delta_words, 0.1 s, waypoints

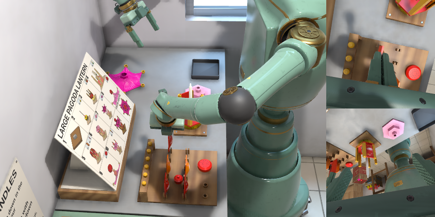R -105 924 1348, 47 85 -24, 48 -2 88, 110. L -35 1074 985, 2 93 37, 99 2 -10, 2. Base. Camera 1220, -4 70 71, 100 5 0

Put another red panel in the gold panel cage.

R right 0 tipaway 0 L right 5 up 22 away 6 tipaway 0 close 2 B500500501
